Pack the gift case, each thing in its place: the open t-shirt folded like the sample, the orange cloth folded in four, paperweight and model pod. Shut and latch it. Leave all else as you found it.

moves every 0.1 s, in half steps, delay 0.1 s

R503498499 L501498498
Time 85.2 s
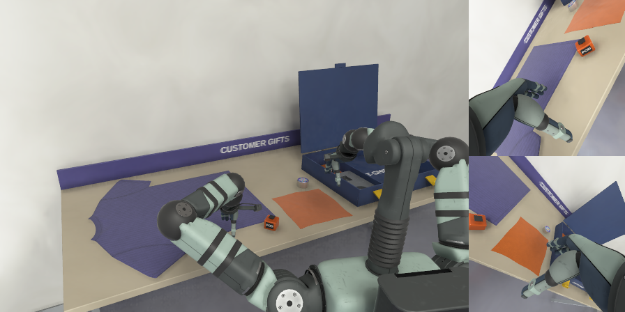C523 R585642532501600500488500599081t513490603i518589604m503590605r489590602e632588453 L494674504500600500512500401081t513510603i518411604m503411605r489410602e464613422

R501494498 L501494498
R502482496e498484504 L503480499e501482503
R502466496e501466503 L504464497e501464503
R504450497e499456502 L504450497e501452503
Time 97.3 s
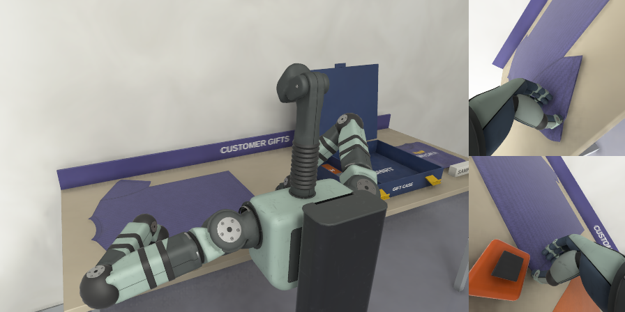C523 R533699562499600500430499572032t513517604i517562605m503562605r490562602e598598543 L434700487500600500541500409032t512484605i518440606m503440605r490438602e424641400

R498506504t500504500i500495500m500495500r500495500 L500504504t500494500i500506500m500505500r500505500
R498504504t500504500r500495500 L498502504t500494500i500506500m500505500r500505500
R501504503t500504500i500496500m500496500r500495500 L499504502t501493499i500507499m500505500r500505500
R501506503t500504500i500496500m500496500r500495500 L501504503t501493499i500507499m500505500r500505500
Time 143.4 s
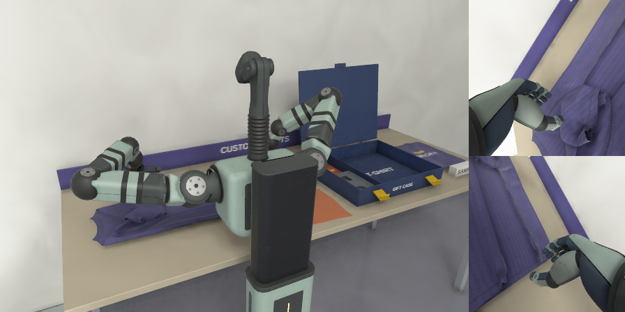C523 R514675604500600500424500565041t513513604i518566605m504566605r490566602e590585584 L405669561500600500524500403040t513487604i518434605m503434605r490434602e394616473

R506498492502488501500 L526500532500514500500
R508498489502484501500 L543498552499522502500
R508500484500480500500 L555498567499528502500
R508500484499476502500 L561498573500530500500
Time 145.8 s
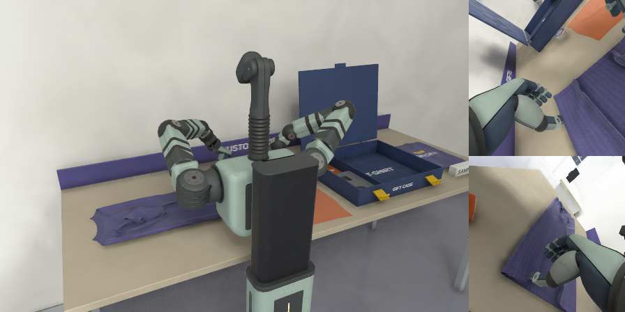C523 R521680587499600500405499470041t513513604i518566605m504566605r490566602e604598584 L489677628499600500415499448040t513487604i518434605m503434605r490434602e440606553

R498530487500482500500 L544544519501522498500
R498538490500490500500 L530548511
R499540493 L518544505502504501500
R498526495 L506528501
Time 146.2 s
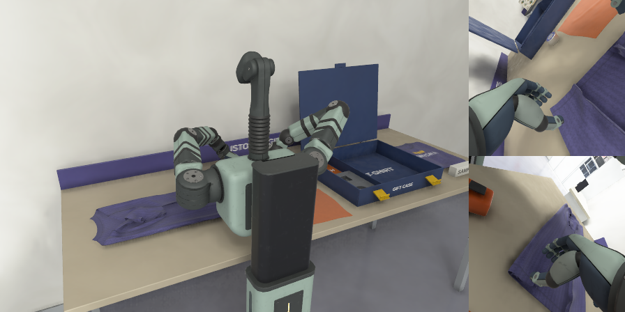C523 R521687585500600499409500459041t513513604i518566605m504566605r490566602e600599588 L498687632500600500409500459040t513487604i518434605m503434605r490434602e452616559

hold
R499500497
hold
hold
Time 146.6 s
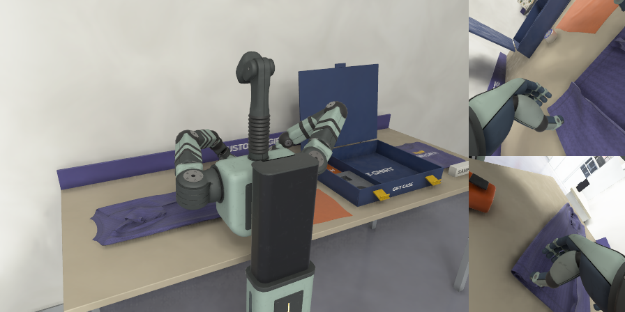C523 R521690585500600500409500459041t513513604i518566605m504566605r490566602e598600589 L498690633499600501409500459040t513487604i518434605m503434605r490434602e454619560

hold
R496498498 L497498496
R495498497 L496498495
hold
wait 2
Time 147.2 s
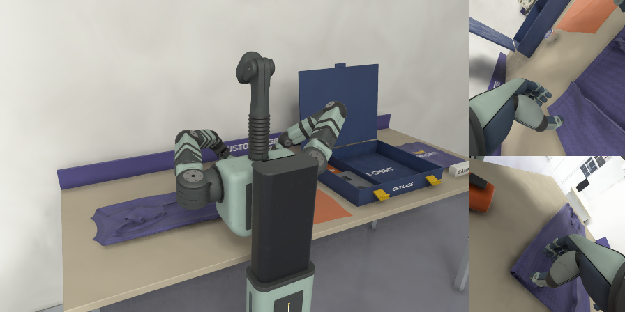C523 R520690585500600500409500459041t513513604i518566605m504566605r490566602e598600590 L498690633499600501409500459040t513487604i518434605m503434605r490434602e453619560

R499506497 L497506496
R499514497 L497514496
R497522496 L496524498498500499500
R497526496 L496528498
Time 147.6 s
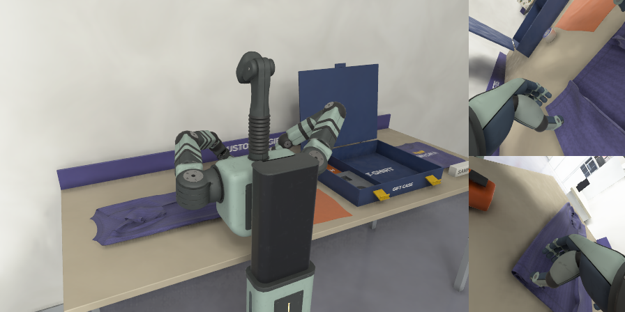C523 R520692585500600500409500459041t513513604i518566605m504566605r490566602e597601590 L497692633499600500409500459040t513487604i518434605m503434605r490434602e453620560

R498526495 L497526496
R499518497 L497518496501498498500
R499508497
hold
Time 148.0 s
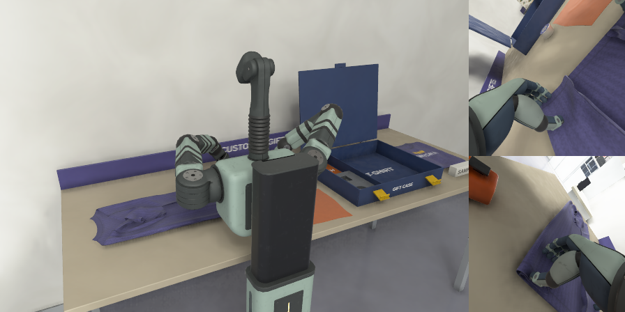C523 R520696584500600500409500459041t513513604i518566605m504566605r490566602e595603593 L497697633500600500409500459040t513487604i518434605m503434605r490434602e454623561

L500498496
hold
L499500497
R499502497 L499502497
R499504497 L499504497
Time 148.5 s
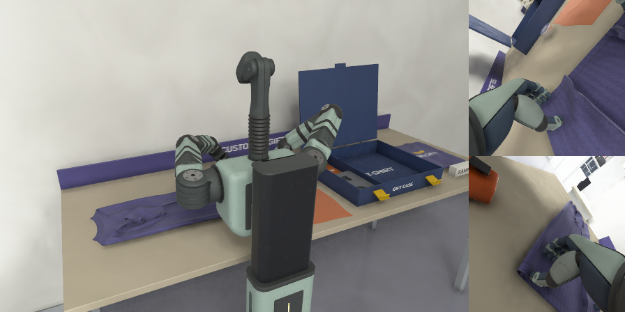C523 R520697584500600500409500459041t513513604i518566605m504566605r490566602e595603593 L497697633500600500409500459040t513487604i518434605m503434605r490434602e453624560

R499504497 L499504497
R499504497 L500506496
R499506497 L500506496
R499506497 L497506496
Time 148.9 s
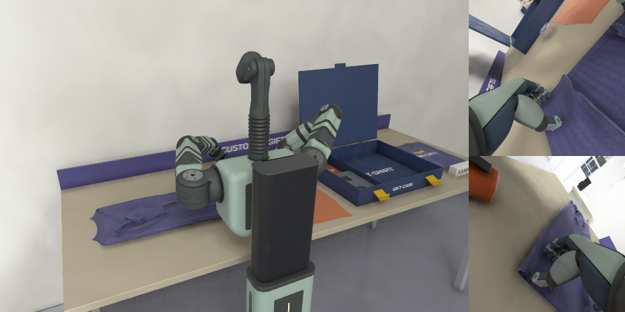C523 R520698584500600500409500459041t513513604i518566605m504566605r490566602e595604593 L497699633500600500409500459040t513487604i518434605m503434605r490434602e454625561

R499504497t500501500 L497506496
R499504497 L499506497
Rt500501501
L497504496
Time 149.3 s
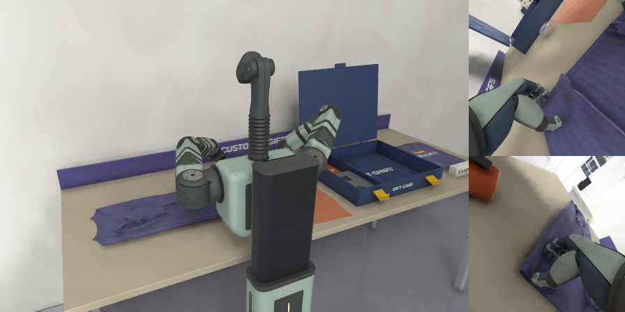C523 R520699584500600500409500459041t512512604i518565605m504566605r490566602e594604594 L497699633501600500409501459040t513487604i518435605m503434605r490434602e454625561

R501504498 L497506496m501500501
Lt499500501
hold
Rt501501500
hold
Rm499500500 Li500499500
Rt501503500i500498500m500498500r500499500 Lt500498500i500502500m500502500r500501500
R497504496t500506500i500495500m500495500r500495500 L496506495t500494500i500505500m500505500r500505500
R493504496 L494504495
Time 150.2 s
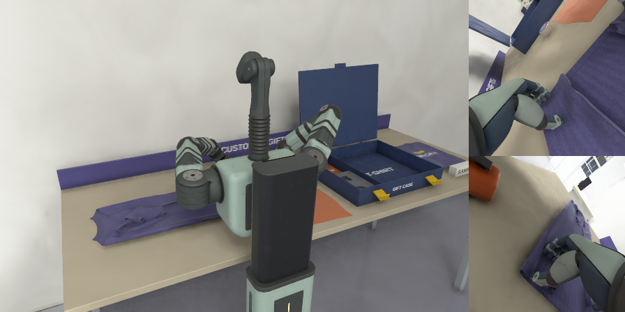C523 R520698584500600500409500459039t512513605i518565605m503565605r490565602e594604594 L497699633501600500409501459039t513487605i518435605m504435605r490434602e454626561

R491504495i500495500m500495500r500495500 L492504494t500494499i500505500m500505500
R492504494t500506500i500495500m500495500r500495500 L492506494t500494499i500505500m500505500r499504500
R492504494i500495500m500495500 L492506494t500494499i500505500m500505500r499504500
R494502495t501506499i500495500m500495500r500495500 L492504494i500505500m500505500r500504500
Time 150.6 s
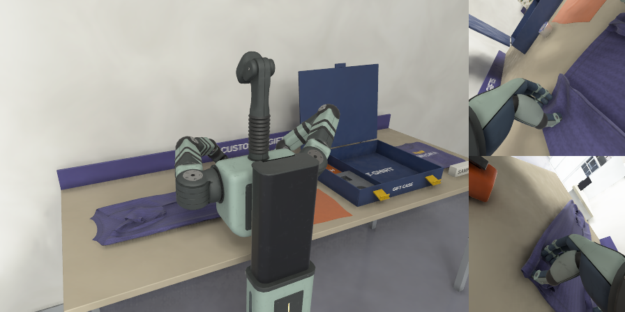C523 R518698584500600500409500459029t512517605i518558605m503559605r490559602e592604594 L496699632501600500409501459027t513481605i518441605m504441605r490440602e453625561

R493504496t501507499i500495500m500495500r500496500 L492504494t500496500i500505500m500505500r500504501
R492504494i500495500m500495500r500496500 L492506494t500496500i500505500m500505500r500504501
R492504494i500495500m500495500r500496500 L492506494t500496500i500506500m500505500r500504500
R492504494t500504500i500495500m500495500r500496500 L492504494t500496500i500506500m500505500r500506500
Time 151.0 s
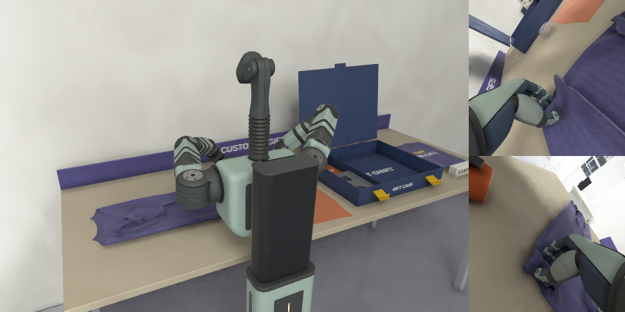C523 R517699583500600500409500459018t512522604i518552605m503553605r490554602e591604595 L495699632501600500409501459018t513477604i518446606m504446605r489445602e452625560

R491504495t500504500i500495500m500495500r500496500 L492506494t500496500i500506500m500505500r500506500
R492504494t500505500i500495500m500495500r500495500 L490506493t500495500i500507500m500505500r500505500
R492504494t501501500i500495500m500495500r500495500 L490506493t500494500i500508499m500505500r500506500
R492504494i500494500m500495500r500495500 L492506494t500494500i500503499m500505500r500506500
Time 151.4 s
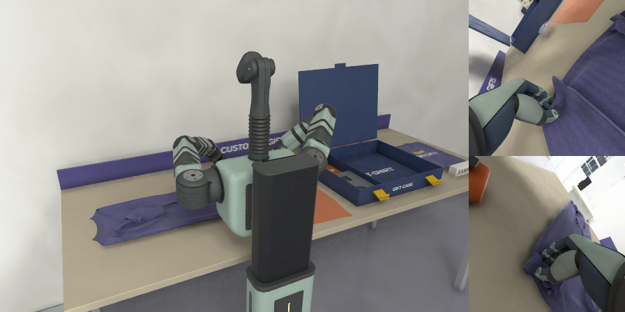C523 R515698582500600500409500459013t512522605i518547606m503547605r490549602e589604596 L494699631501600500409501459011t513475605i518450607m504451605r489451602e451624560

Ri500494499m500495500r500495500 L494508495t500493500m500506500r500506500
Ri500494499m500495500r500495500 Lt500497499m500506499r500506500
Ri500495498m500494499r500495500 L497506494r500506500
Rt501511498m500498499r500495500 Lt501484495i499509497m500504497r500503500
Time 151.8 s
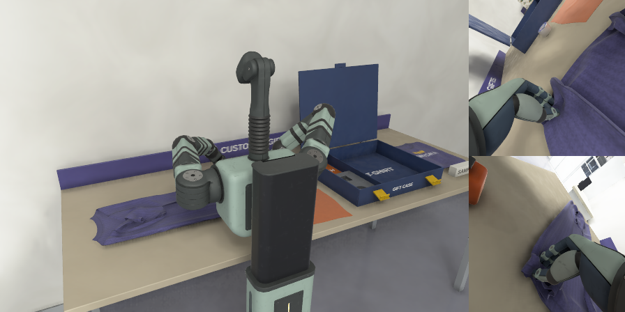C523 R514698582500600500409500459011t512519605i518542605m503542606r490543602e588604596 L493699631501600500409501459007t513473606i518452606m504455606r489458603e450624560

R500504500500502500500t502523494i499491496m501496497 Lt502473490i499514495m500506496
Rt504533488i498486493m501493495 Lt504466484i498518492m501508495
R501502498t504531487i497485492 L497504496r500501499
Rm500492496
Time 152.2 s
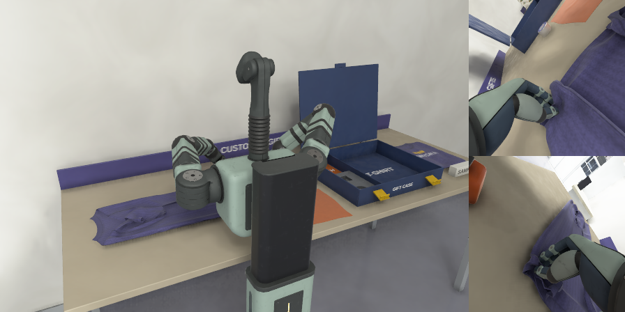C523 R514699582500600500409500459003t512525604i518540605m504541605r490539603e588604596 L493699631500600500409501459002t513470605i520455605m504456605r489459603e450624560

Ri498484492
Rt505530487i497483492m501491496
Rt505531486
Ri498482490m503490495
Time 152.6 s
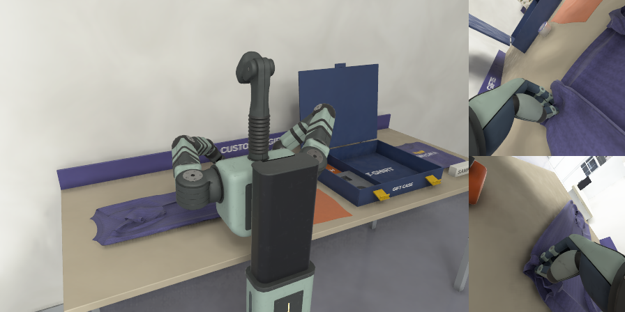C523 R514699582500600500409500459002t511525604i518540605m502540605r490539603e589604596 L493699631500600500409500459002t514470605i521455605m505456605r489459603e450624560

Rt505533486
Rm503490495
R497492496 L497494494
R496478495i498482490 L493480492
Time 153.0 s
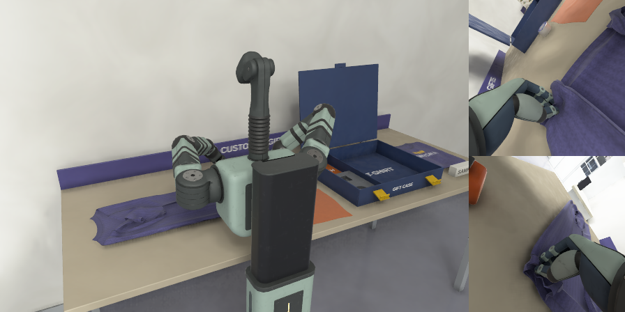C523 R515698582500600500409500459002t511526605i517540605m502540606r490540603e589604596 L493699631500600500409500459002t514470605i521455605m505456605r489459603e450624560

R489458494m503489494 L489460492
R485442490500498500500 L484442492500502500500
R482436486 L481434488
R480436487 L480434487
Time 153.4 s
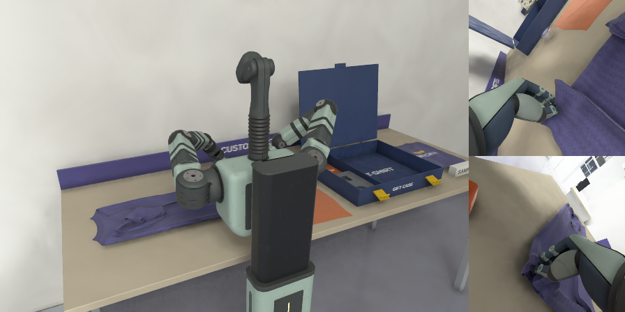C523 R512689581500600500409500459002t512526605i518540605m503541606r490539603e589599593 L491690630500600500409500459002t514470605i521455605m505455605r489459603e447618558

R479436489 L479434489499500502500
R477436488 L479436489
R477436488 L475436487
R475438487 L474436484
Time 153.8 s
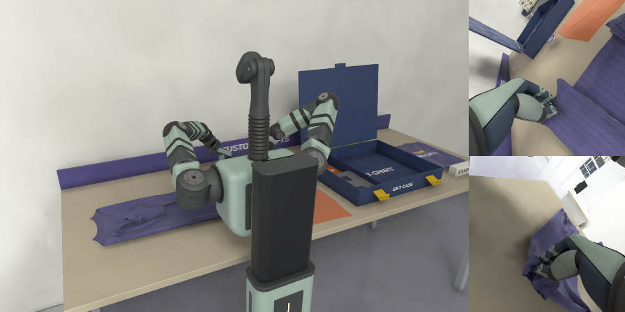C523 R508676579500600500409500459002t512526605i518540605m503541606r490539603e589591589 L486677628499600499409499459002t514470605i521455605m505455605r489459603e444609555

R472438485 L472436485
R470438484 L470440484
R467442485 L468442483
R465446484499498502500 L466444482
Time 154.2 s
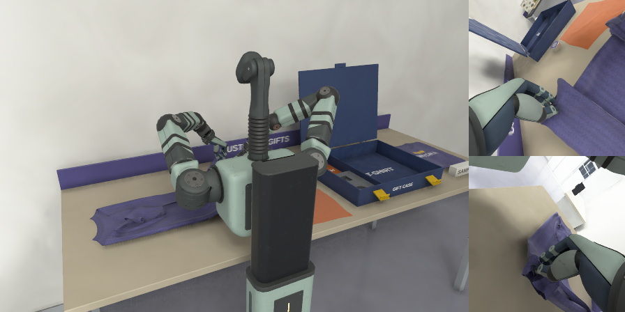C523 R502663576500600500409500459002t512526605i518540605m503541606r490539603e587584584 L480664626499600500409499459002t514470605i521455605m505455605r489459603e440600551

R465448481e480482494 L465446481
R465448481500500500500e477482492 L463450481
R461452480 L461452480
R457452480 L457452478
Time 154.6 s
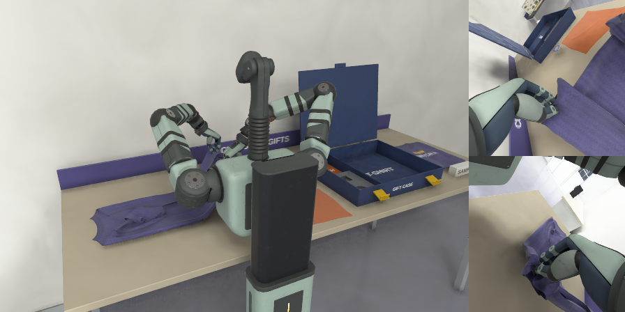C523 R495653573500600500409500459002t512526605i518540605m503541606r490539603e583579582 L473654622500600500409499459002t514470605i521455605m505455605r489459603e436594545

R453454478 L453454478
R453456478 L451456477
R451458477 L450458474
R450460474 L450460474
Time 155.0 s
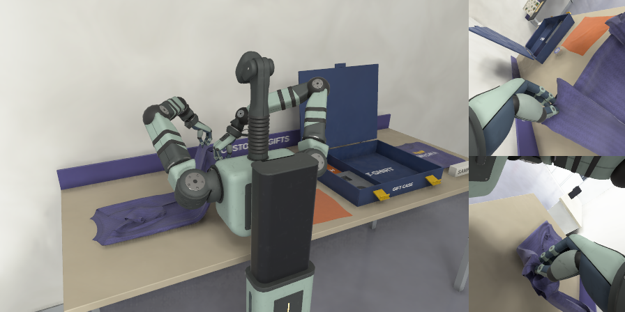C523 R485643569500600500409500459002t512526605i518540605m503541606r490539603e576574579 L463644618500600500409499460002t514470605i521455605m505455605r489459603e432589540

R456468477 L457466478
R466476482 L466474482
R482486491 L481486490
hold
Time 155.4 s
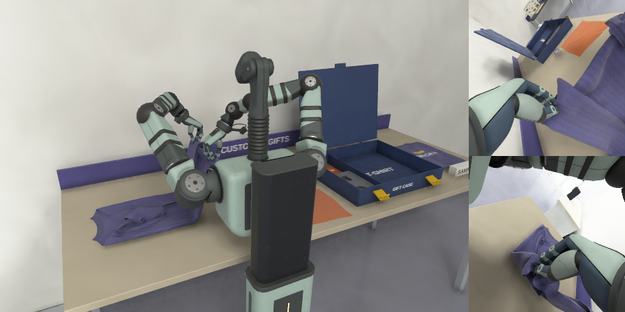C523 R476637564500600500409500459002t512526605i518540605m503541606r490539603e568571577 L455638614500600500409500460002t514470605i521455605m505455605r489459603e428586534

R501500498
hold
hold
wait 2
R504500497 L504500497
